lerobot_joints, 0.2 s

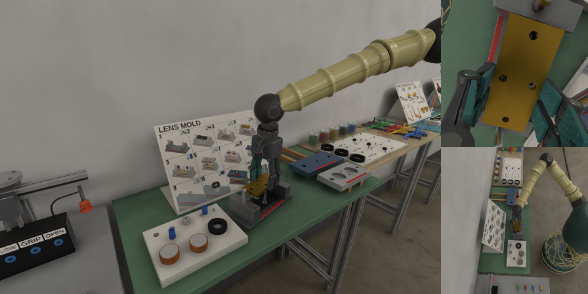R joints 134 27 50 108 -56 -67 -37, 680 -62 104, 0 0 -100, 99 13 0, 56. Torso joints 506. Camera 264 410 475, 75 -54 -38, -59 -81 -2
{"j1.pos": 134.0, "j2.pos": 27.3, "j3.pos": 50.3, "j4.pos": 108.4, "j5.pos": -55.7, "j6.pos": -66.5, "j7.pos": -37.3, "grip.pos": 50, "t1.pos": 506.2}

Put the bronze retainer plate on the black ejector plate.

{"j1.pos": 133.4, "j2.pos": 27.5, "j3.pos": 50.6, "j4.pos": 108.5, "j5.pos": -56.2, "j6.pos": -66.4, "j7.pos": -36.9, "grip.pos": 39, "t1.pos": 507.0}
